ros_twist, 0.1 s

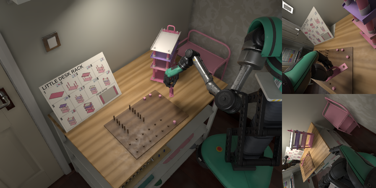R 306 -50 255, -49 86 -13, 64 26 -72, 96, tips 15 -12 123, 21 106 124, 4 106 125, -13 107 122, -28 104 102. L 120 560 169, -26 -2 -97, -11 -99 5, 2, tips 15 -38 124, 23 -55 125, 6 -54 125, -10 -41 58, -21 -40 53. Base. Camera -848 728 1152, 68 0 -74, 0 -100 -1

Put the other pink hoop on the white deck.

right_twist: {linear: {x: 0.000, y: 0.000, z: 0.000}, angular: {x: 0.00, y: 0.00, z: 0.00}}
right_gripper: {position: 0.096}
right_thumb: {thumb_x: 0.000, thumb_y: 0.000, thumb_z: 0.000}
right_index: {index_x: 0.000, index_y: 0.000, index_z: 0.000}
right_middle: {middle_x: 0.000, middle_y: 0.000, middle_z: 0.000}
right_ring: {ring_x: 0.000, ring_y: 0.000, ring_z: 0.000}
right_little: {little_x: 0.000, little_y: 0.000, little_z: 0.000}
left_twist: {linear: {x: 0.132, y: 0.003, z: 0.191}, angular: {x: -0.12, y: 0.14, z: -0.61}}
left_gripper: {position: 0.000}
left_thumb: {thumb_x: 0.000, thumb_y: 0.000, thumb_z: 0.000}
left_index: {index_x: 0.000, index_y: 0.000, index_z: 0.000}
left_middle: {middle_x: 0.000, middle_y: 0.000, middle_z: 0.000}
left_ring: {ring_x: 0.000, ring_y: 0.000, ring_z: 0.000}
left_little: {little_x: -0.002, little_y: -0.004, little_z: -0.009}
cmd_vel: {linear: {x: 0.000, y: 0.000}, angular: {z: 0.00}}
